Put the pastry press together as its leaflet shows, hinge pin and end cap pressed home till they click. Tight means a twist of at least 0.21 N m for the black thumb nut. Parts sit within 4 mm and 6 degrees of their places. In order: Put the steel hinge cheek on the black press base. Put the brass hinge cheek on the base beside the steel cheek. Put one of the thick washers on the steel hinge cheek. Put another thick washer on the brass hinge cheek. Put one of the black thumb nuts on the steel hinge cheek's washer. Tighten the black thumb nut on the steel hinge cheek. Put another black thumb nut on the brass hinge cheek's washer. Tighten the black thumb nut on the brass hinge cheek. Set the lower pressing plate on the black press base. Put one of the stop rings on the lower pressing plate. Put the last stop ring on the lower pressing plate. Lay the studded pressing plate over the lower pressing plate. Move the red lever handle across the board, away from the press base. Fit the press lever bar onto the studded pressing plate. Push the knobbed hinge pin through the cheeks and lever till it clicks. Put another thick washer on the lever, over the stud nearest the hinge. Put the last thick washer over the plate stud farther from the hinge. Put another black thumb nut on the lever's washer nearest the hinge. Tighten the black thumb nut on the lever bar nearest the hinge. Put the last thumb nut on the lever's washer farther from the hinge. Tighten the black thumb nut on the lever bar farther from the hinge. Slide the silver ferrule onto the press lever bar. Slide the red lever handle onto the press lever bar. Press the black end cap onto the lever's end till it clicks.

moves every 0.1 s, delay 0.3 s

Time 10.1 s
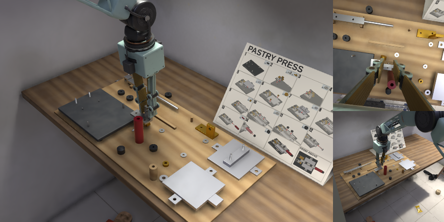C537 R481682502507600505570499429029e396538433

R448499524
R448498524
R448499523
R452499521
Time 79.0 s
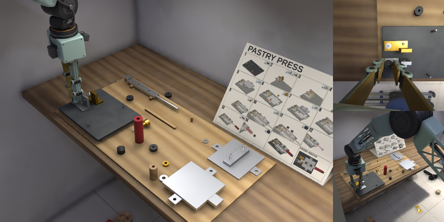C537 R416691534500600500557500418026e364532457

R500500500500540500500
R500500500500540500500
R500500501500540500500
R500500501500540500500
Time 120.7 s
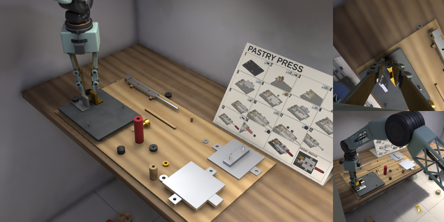C537 R426690544500600500600500499027e369543461

R500500500500521500507
R500500500500500500500
R500500500501480500500
R500500500500466500500
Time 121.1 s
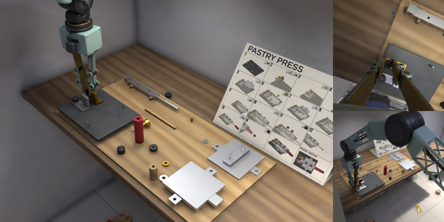C537 R426690544500600500582500443027e369543462

R499500500500460500500
R500500500500459500500
R500500499500460500500
R500500500500460500500
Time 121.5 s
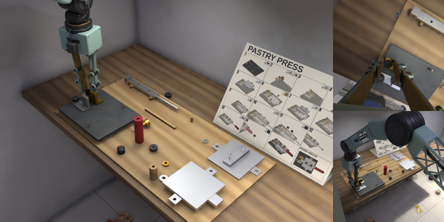C537 R426690544500600500593500462034e368543461

R500500500500460500500
R500500500500460500500
R500500500500460500500
R500500500500460500500
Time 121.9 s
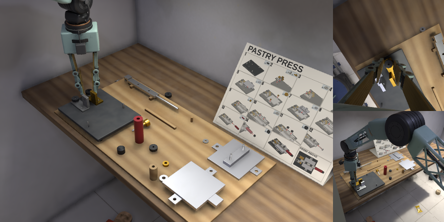C537 R426690544500600500599500516034e369543461

R500500500500460500500
R500500500500460500500
R500500500500460500500
R500500500500460500500
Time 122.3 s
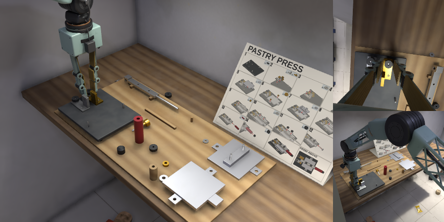C537 R426690544500600500566500575034e369543461

R500500500500467500500
R500500500500484500500
R500499500500496500500
hold
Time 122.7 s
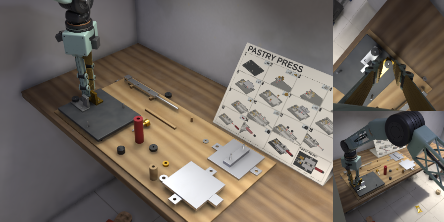C537 R426690544500600500510500599034e369543461

hold
R500501500500505500466
R500500500500510500500
R500500500500522500500
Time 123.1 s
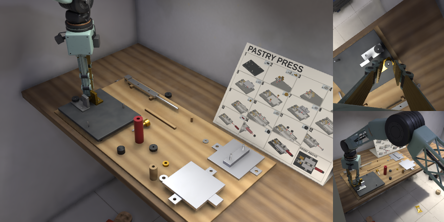C537 R426690544500600500495500600034e369543461

R500500500500534500500
R500500500500540500500
R500500500500541500500
R500500500500541500500
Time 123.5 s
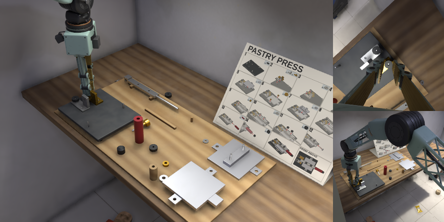C537 R426690544500600500513500599028e369543461

R500500500500540500500
R500500500500540500500
R500500500500540500500
R500500500500540500500
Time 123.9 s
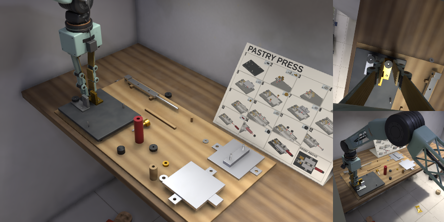C537 R426690544500600500562500578027e369543461

R500500500500540500500
R500500500500540500500
R500500499500540500500
R500500500500540500500
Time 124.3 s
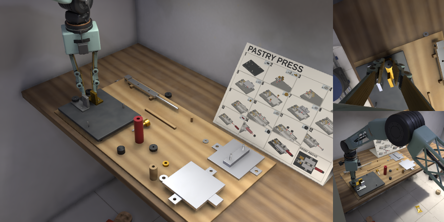C537 R426690544500600500598500521027e369543461

R500500500500540500500
R500500500500529500510
R499500500500509500507
R499500500500487500500
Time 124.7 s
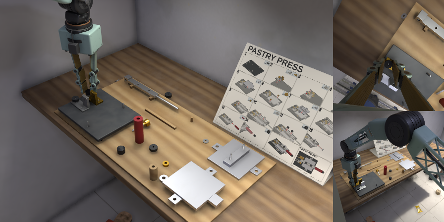C537 R426690544500600500592500460027e369543461

R500500500500470500500
R500500500500462500500
R500500500500460500500
R500500500500459500500
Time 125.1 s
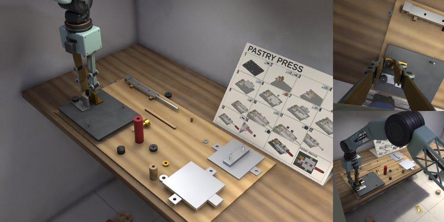C537 R426690544500600500584500445034e368543462

R500500500500460500500
R500500500500460500500
R500500500500460500500
R500500500500460500500
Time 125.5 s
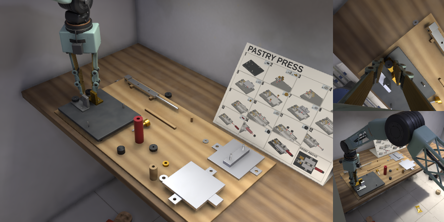C537 R426690544500600500600500502034e369543461

R500500500500460500500
R501500500500460500500
R501500500500460500500
R500500500500460500500
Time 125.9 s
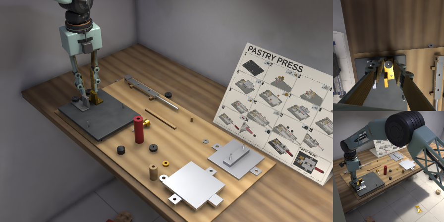C537 R426690544500600500580500560034e369543461

R500500500500460499500
R500500500501464499466
R500500500500481500500
R500500499500502500500
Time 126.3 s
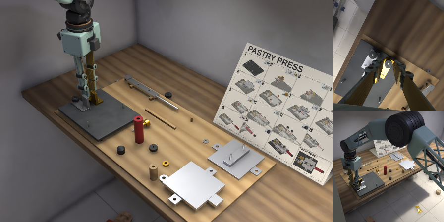C537 R426690544499600500538500592034e369544462

R500501500500521500500
R500501500500535500500
R500501500500541501500
R499501500500541501500
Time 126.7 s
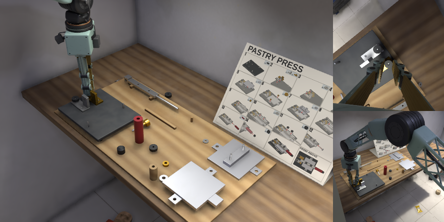C537 R426690544500600500502500600027e369543461

R500501500500540500500
R500501500500540500500
R500501500500540500500
R500501500500540500500
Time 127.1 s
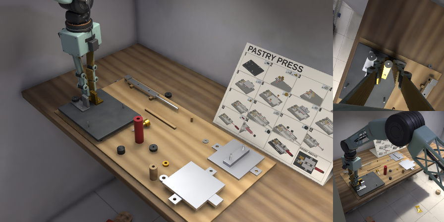C537 R426690544500600500556500583026e369543461

R500501500500540500500
R500501500500540501500
R500501500500541500500
R500501500500540500500
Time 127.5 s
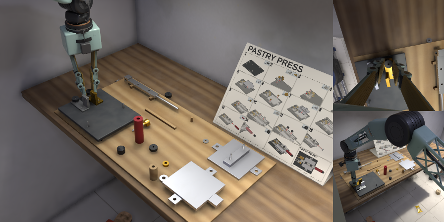C537 R426690544500600500593500536026e368543462

R500501500500540500500
R500501500500540500500
R500501500500529500510
R500501500500509500507
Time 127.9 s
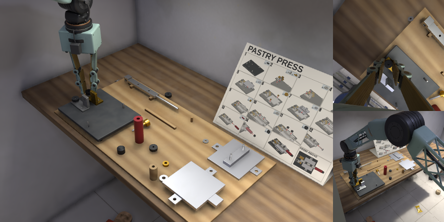C537 R426690544500600500597500475026e369543462

R500501500500488500500
R500500500500471500500
R500499500500461500500
R500499501500459500500
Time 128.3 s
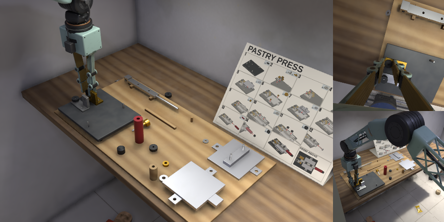C537 R426690544500600500579500439029e369543462

R500500501500460500500
R500500500500460500500
R500500500500460500500
R500500500500460500500
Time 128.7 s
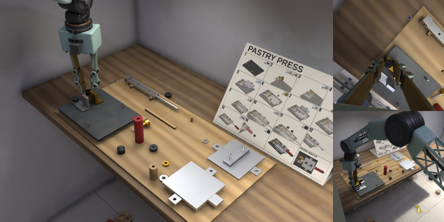C537 R426690544500600500599500487033e369543462

R500500500500460500500
R500500500500460500500
R500500500500460500500
R500500500500460500500
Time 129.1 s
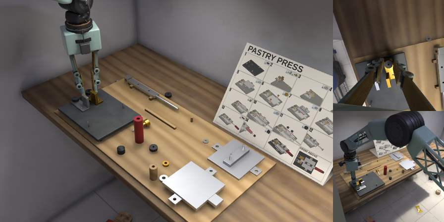C537 R426691544500600500589500546033e369543462

R500500500500460500500
R500500500500460500500
R500500500500463500467
hold
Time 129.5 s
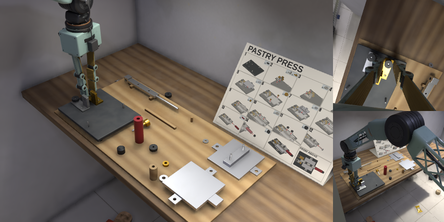C537 R426690544500600500545500589033e369543462

R500500500500502500500
R500500500500522500500
R500500500501535500500
R500500500501540500500
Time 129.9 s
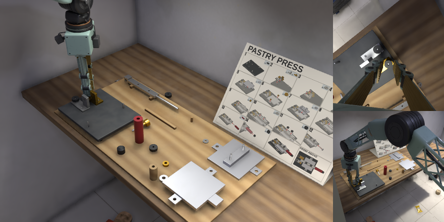C537 R426690544500600500499500600033e369543462

R500500500500541500500
R500500500500540500500
R500500500500540500500
R500500500500540501500
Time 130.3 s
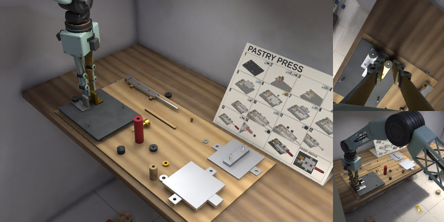C537 R426690544500600500542500591025e369543461

R500500500500540500500
R500500500500540500500
R500500500500540500500
R500500500500541500500
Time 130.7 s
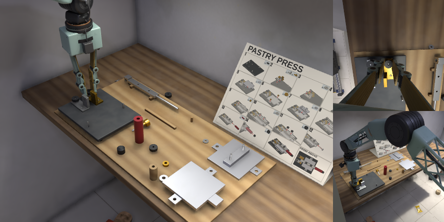C537 R426690544500600500587500550025e369543462

R500500500500541500500
R500500500501540500500
R500500500500540500500
R500500500500528500510
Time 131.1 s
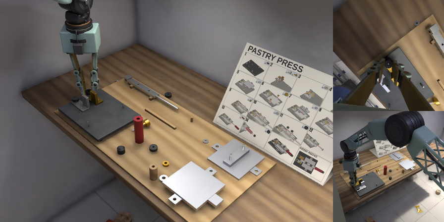C537 R426691544500600500599500490025e369544462

R500500500500508500508
R500500500500488500500
R499500500500471500500
R500500500500462500500
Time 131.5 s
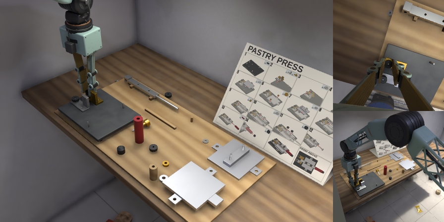C537 R426691544500600500580500440025e369543462

R500500500500459500500
R500501500500459500500
R500500500500460500500
R500500500500460500500
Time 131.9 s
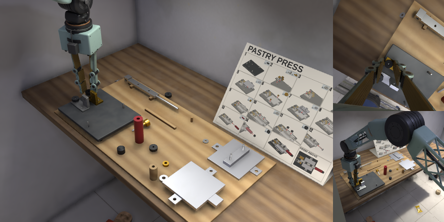C537 R426690544500600500596500471033e369543462

R500500500500460500500
R500500500500460500500
R500500500500460500500
R500500500500460500500
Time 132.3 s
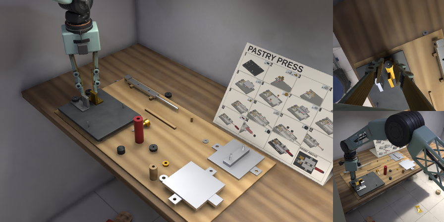C537 R426691544500600500595500533033e369543462

R500500500500460500500
R500500500500460500500
R500500500500460500500
R500500500500463500500
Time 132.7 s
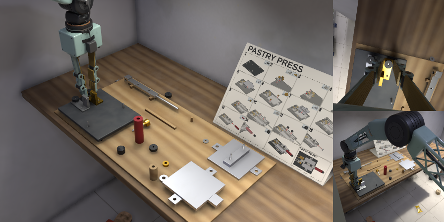C537 R426691544500600500558500581033e369544462

R500500500500477500500
hold
hold
hold
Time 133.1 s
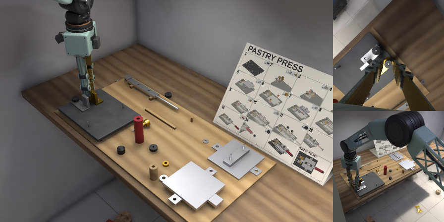C537 R426691544500600500502500600033e369544462

R500500500500504500467
R500500500500510500500
R500500500500523500500
R500500500500534500500
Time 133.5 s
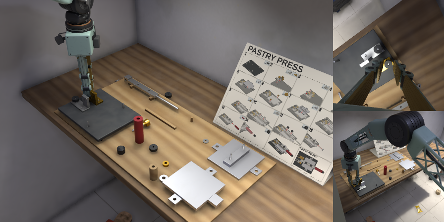C537 R426691544500600500496500600033e369544462

R500500500500539500500
R500500500500540500500
R500500500500540500500
R500500500500540500500
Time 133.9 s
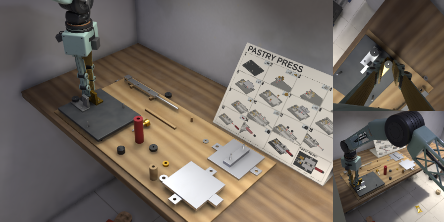C537 R426691544500600500528500596027e369544462

R500500500500540500500
R500500500500540500500
R500500500500540500500
R500500500500540500500
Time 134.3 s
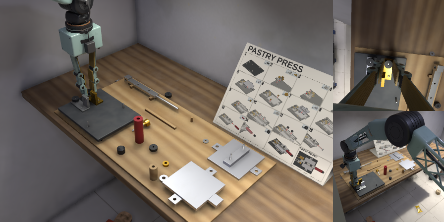C537 R426691544500600500573500568026e369543462

R500500500500540500500
R500500500500540500500
R500500500500541500500
R500500500500540500500
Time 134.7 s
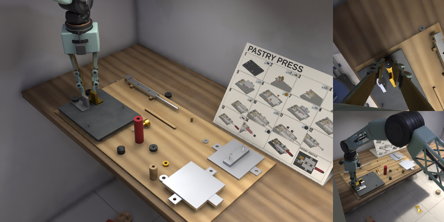C537 R426691544500600500599500513026e369544462

R500500500500529500510
R500500500500509500507
R499500500500487500500
R499500500500471500500
